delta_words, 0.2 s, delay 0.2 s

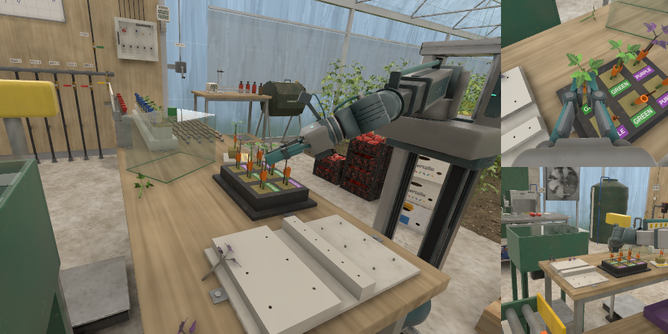R 63 185 567, -86 50 3, 4 -1 100, 4. Camera 1174, 2 35 94, 100 -7 0

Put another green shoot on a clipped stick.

R down 11 open 1
